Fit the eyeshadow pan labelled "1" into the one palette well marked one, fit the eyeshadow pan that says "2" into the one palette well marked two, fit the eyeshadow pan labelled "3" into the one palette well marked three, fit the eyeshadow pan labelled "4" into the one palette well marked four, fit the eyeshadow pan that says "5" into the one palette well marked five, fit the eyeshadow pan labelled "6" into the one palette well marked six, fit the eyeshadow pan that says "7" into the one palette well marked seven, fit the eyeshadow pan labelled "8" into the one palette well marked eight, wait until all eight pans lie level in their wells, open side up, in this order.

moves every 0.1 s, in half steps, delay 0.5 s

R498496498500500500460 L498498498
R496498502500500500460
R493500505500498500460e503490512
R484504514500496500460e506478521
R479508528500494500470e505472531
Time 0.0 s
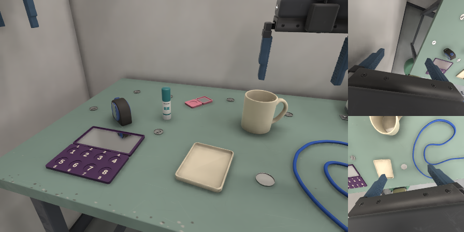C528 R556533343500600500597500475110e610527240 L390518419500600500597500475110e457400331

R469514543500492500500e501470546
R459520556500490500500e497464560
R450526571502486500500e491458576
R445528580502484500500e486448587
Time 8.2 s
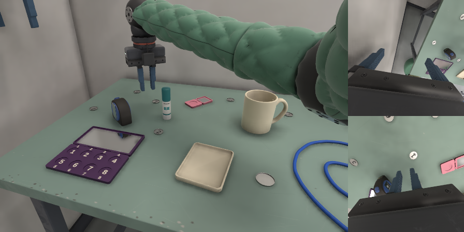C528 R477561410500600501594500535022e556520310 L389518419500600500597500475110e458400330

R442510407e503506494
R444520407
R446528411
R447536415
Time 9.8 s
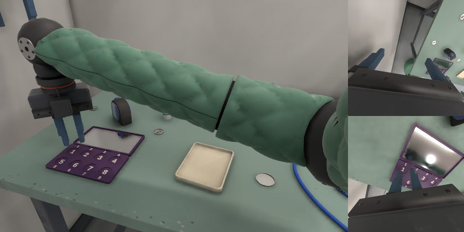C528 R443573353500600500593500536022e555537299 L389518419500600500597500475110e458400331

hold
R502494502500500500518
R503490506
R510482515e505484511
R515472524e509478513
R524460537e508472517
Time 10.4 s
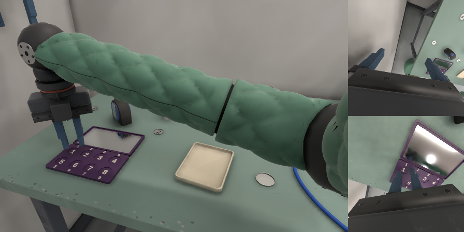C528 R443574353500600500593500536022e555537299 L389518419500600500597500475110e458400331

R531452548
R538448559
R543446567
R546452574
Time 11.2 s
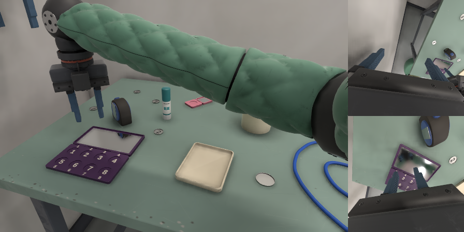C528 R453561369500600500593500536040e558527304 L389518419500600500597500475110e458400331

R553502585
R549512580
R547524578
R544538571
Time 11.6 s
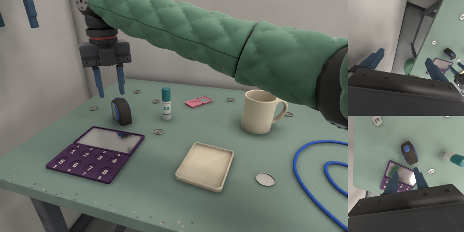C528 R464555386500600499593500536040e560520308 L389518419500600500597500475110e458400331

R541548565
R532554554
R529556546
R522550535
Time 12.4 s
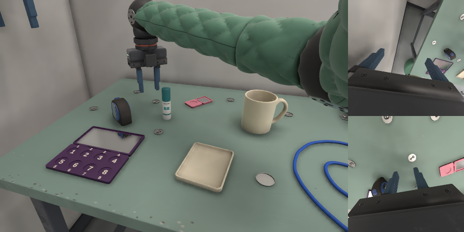C528 R483570417500600499593500536040e554516313 L389518419500600500597500475110e458400330

hold
hold
hold
R500498498
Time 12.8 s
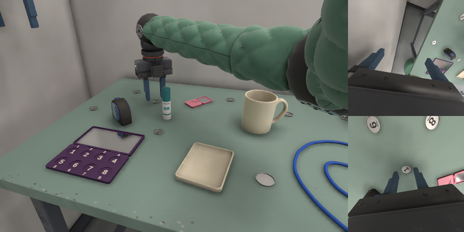C528 R485577421500600500593500536040e552517314 L389518419500600500597500475110e458400330

hold
hold
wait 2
R498500498
R498504498
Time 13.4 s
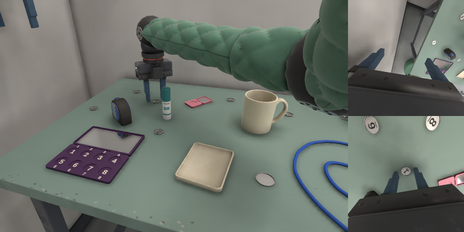C528 R485578421500600500593500536040e552517314 L389518419500600500597500475110e458400330

R500504498
R500502498
hold
R498498498
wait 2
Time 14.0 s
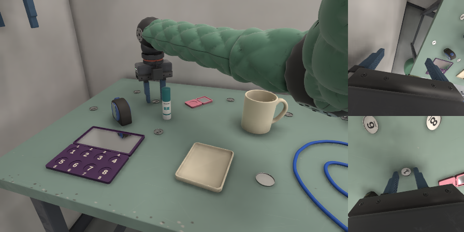C528 R485579421500600500593500536040e552518313 L389518419500600500597500475110e458400330

R498498498500500500482
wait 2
R500496498
R500494498
R498488498
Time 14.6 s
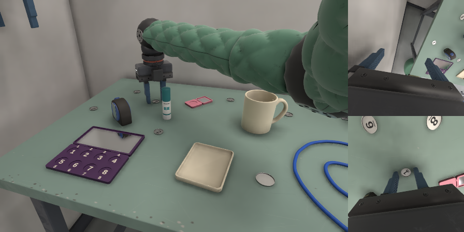C528 R485580421500600500593500536039e552518313 L389518419500600500597500475110e458400330

R497478494
R493468487
R487456476
R478444465
R469436454
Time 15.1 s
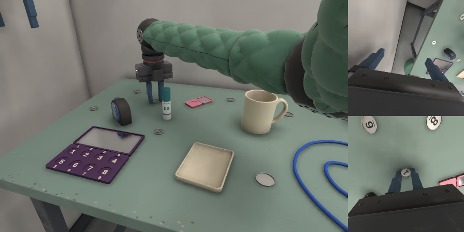C528 R485579421500600500593500536025e552518313 L389518419500600500597500475110e458400330

R462434443
R456438431e510494497
R451448422
R447462417
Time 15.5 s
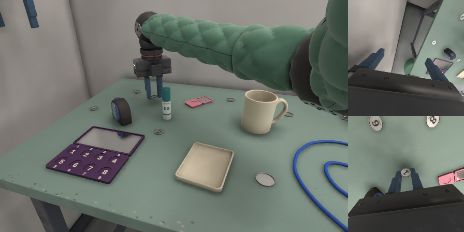C528 R483572418500600500593500536025e555516313 L389518419500600500597500475110e458400330

R444476411
R442488409
R444502411
R442514409e489530489
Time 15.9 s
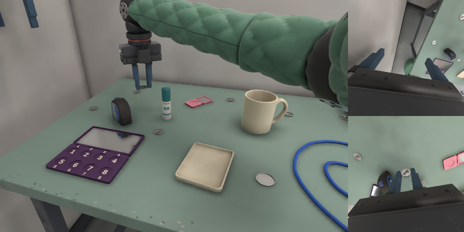C528 R475559405500600501593500536025e559515311 L389518419500600500597500475110e458400330

R442522411
R445532413
R447540415
R451546422
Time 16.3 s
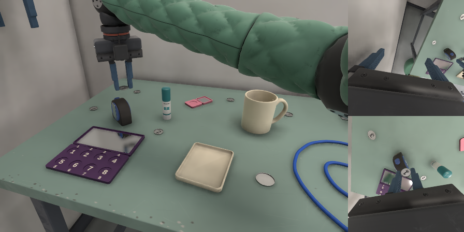C528 R463555387500600501593500536025e559521308 L389518419500600500597500475110e458400331

R456548431
R464546446
R473540457
R483530472
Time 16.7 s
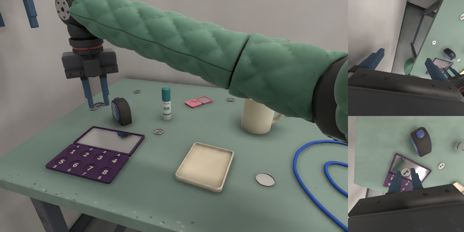C528 R452561369500600500593500536025e557528304 L389518419500600500597500475110e458400331

R490522483
R495514491
R498508496
hold
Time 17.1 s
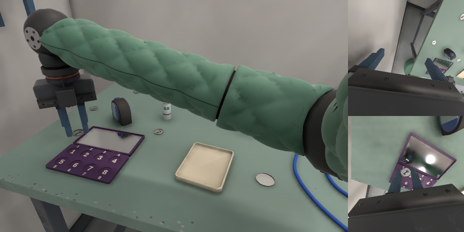C528 R443571355500600500593500536025e554536300 L389518419500600500597500475110e458400331

hold
hold
R500500498
R500504498
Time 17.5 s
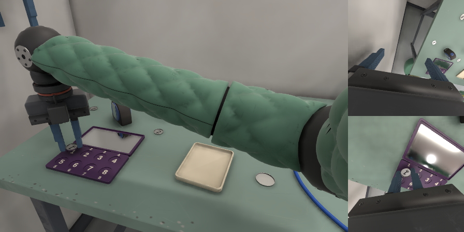C528 R441576352500600500593500536025e553538298 L389518419500600500597500475110e458400331

R500506498
R498504498
hold
hold
hold
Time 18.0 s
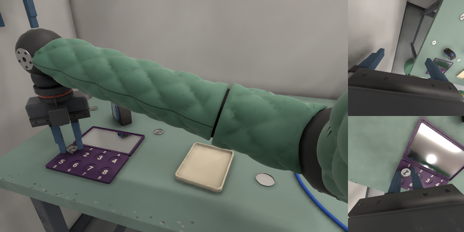C528 R441577352500600500593500536025e553539298 L389518419500600500597500475110e458400331

R500496498500500500515
R500496498500500500506e502494504
hold
hold
hold
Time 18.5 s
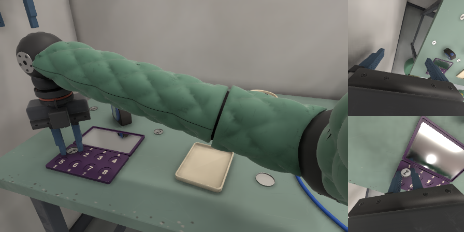C528 R441578352500600500593500536025e553539298 L389518419500600500597500475110e458400331

hold
hold
hold
R500494500500500500509
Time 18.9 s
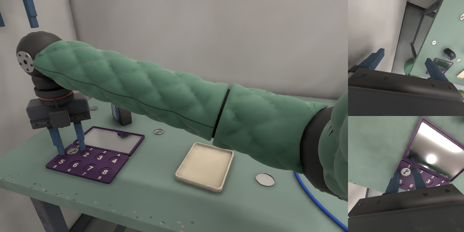C528 R441578352500600500593500536031e554538298 L389518419500600500597500475110e458400331

R502488500
R508482503500502500500
R519478506500504500500
R535474514502506500500
R550474520502508500500
R565480528500510500500
R579484533500512500500
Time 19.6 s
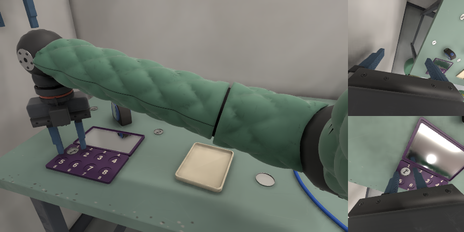C528 R442576353500600500593500536040e554538299 L389518419500600500597500475110e458400331

R590492538500514500500
R594498541500514500500
R592506539500514500500e547482479
R588510538500514498500
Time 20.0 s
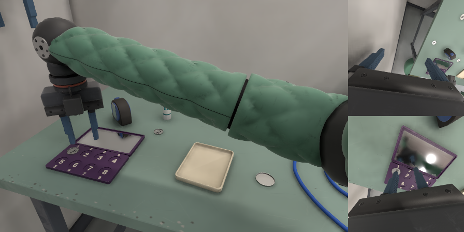C528 R452572357500600500595500531040e561535297 L389518419500600500597500475110e458400331

R579514535500512498500
R565518528500510500500
R552522522500508500500
R536520516500506500500
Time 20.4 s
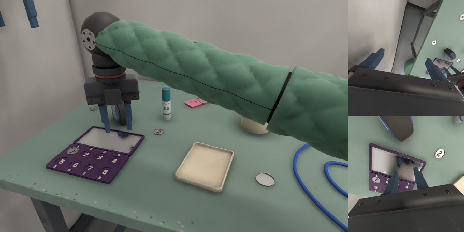C528 R472572366499600500598501521040e572531291 L390518419500600500597500475110e458400331

R521516508500504498500
R510512503
R502508500
R498502500502500500500
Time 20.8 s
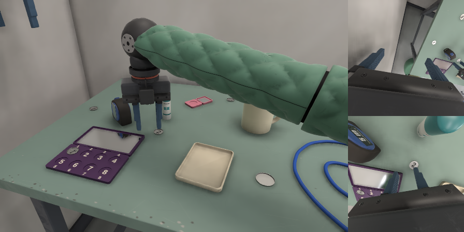C528 R487576373499600500599501513040e579530287 L390518419500600500597500475110e458400331

hold
R496498498
hold
hold
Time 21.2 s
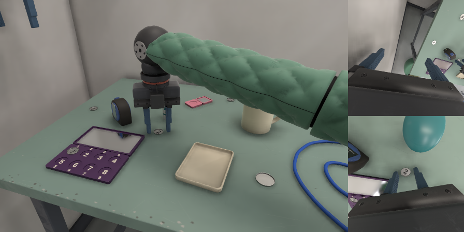C528 R491579374500600500599500511040e580530286 L390518419500600500597500475110e458400331

hold
hold
hold
R496496500
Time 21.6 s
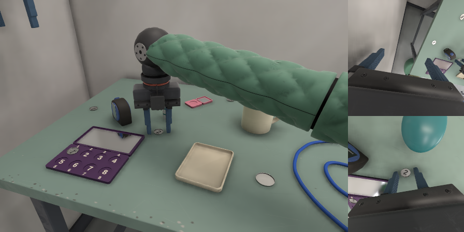C528 R490580374500600500599500511040e580531285 L390518419500600500597500475110e458400331

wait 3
R498498498500500500482
hold
hold
R498496500
R498494500
R496490498
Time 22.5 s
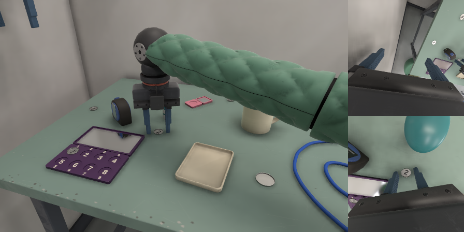C528 R490580374500600500599500511040e580531285 L390518419500600500597500475110e458400331

R491484495
R483478490500498500500
R470472480500494500500
R455470473500492500500
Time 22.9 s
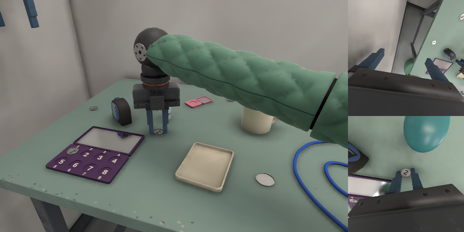C528 R490580374500600500599500511025e580531285 L390518419500600500597500475110e458400331

R438472463500490498500
R425478455500486498500e469504525
R413484448500484500500e463508526
R406492443498482500500
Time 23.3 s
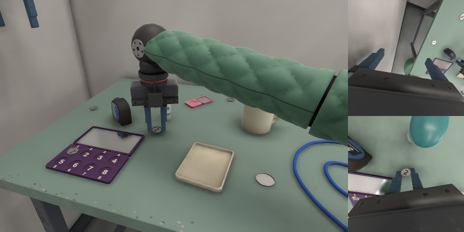C528 R488576373500600500599500512025e579530286 L390518419500600500597500475110e458400331

R410500443498484500500
R419506450500486500500
R434512460500488500500
R449514468500490500500
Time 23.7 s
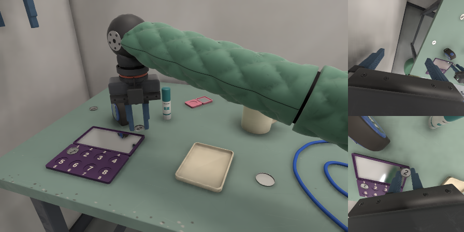C528 R474572365500600501598500521025e574531291 L390518419500600500597500475110e458400331

R465514476500494502500
R480512486500496502500
R491510493
R496504498
